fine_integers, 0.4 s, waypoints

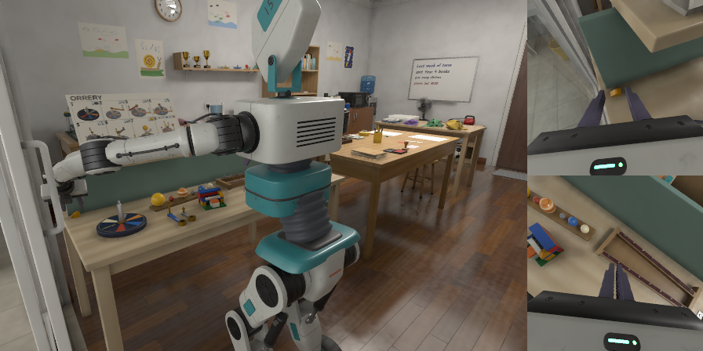R 529 -193 130, 41 23 -88, 50 -86 0, 6. L 664 540 58, 70 -16 -70, -22 -98 0, 48. Base. Camera -613 667 517, 73 -62 -30, -65 -76 0
52909,-19342,13033,-28327,-7671,-7042,550,66416,54017,5769,27995,-3056,11864,4817,0,0,0

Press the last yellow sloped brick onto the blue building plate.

52918,-19345,13026,-28326,-7671,-7042,775,68719,53562,1952,28019,-2943,11880,4816,-9,1,1
